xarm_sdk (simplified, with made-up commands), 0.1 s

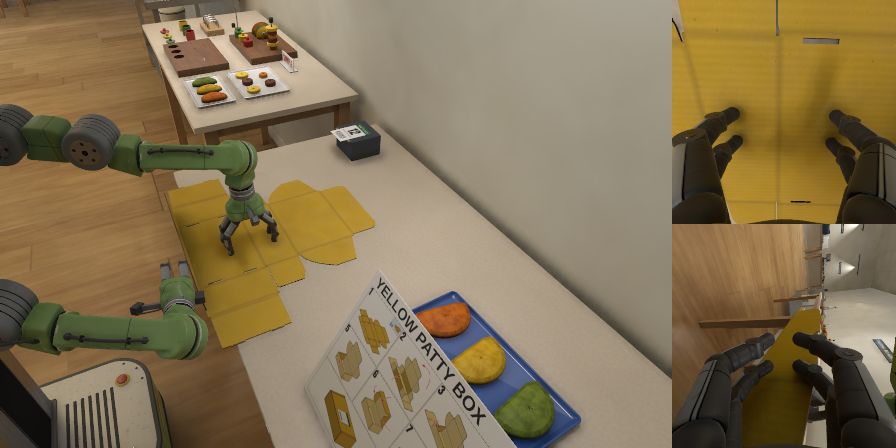R 411 -113 858, 8 95 -31, 12 30 94, 19, tips 18 -18 147, 18 18 147, -18 18 147, -18 -21 148. L 611 -22 817, 0 -1 -100, -100 -1 0, 100, tips 18 58 147, 18 -58 147, -18 -58 147, -18 60 146. Base. Camera 428 -913 1618, 33 69 -65, 90 -44 0
right.set_servo_cartesian([410.7, -112.7, 858.2, 108.4, -5.2, 173.3])
right.set_gripper_position(129)
right.move_thumb(18.2, -17.6, 147.0)
right.move_index(18.4, 17.6, 146.6)
right.move_middle(-18.4, 17.6, 147.1)
right.move_ring(-18.4, -21.2, 147.6)
left.set_servo_cartesian([610.8, -22.0, 816.8, -179.8, -0.5, -89.7])
left.set_gripper_position(675)
left.move_thumb(18.4, 58.3, 146.6)
left.move_index(18.4, -57.8, 146.9)
left.move_middle(-18.4, -58.3, 146.5)
left.move_ring(-18.4, 59.9, 146.2)
base.move(0.0, 0.0, 0.0)

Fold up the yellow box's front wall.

right.set_servo_cartesian([399.8, -130.3, 849.9, 108.7, -14.8, 171.2])
right.set_gripper_position(132)
right.move_index(18.4, 17.7, 146.6)
right.move_middle(-18.4, 18.3, 146.1)
right.move_ring(-18.4, -18.2, 146.6)
left.set_servo_cartesian([608.4, -20.6, 800.6, -179.2, -0.9, -89.9])
left.set_gripper_position(678)
left.move_thumb(18.4, 58.5, 146.6)
left.move_index(18.4, -58.1, 147.3)
left.move_middle(-18.4, -54.8, 147.2)
left.move_ring(-18.4, 43.7, 149.2)
base.move(-0.1, 0.0, 0.0)
